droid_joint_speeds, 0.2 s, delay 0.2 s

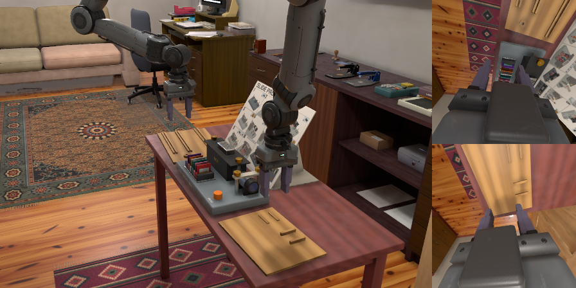R joints -1 76 -72 105 -19 -29 15, 129 -420 172, 0 0 -100, 99 -17 0, 50. L joints -24 30 -48 117 -3 -79 137, 136 113 215, 0 0 -100, 99 -17 0, 56. Torso joints 728. Base. Camera -540 -1175 718, 50 77 -39, 84 -54 1

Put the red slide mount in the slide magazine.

[0.00, 0.00, 0.00, 0.00, 0.00, 0.00, 0.00, 0.46, -0.01, 0.00, 0.00, 0.00, 0.04, 0.00, -0.04, 0.40, -0.001, 0.000, 0.000, 0.00]
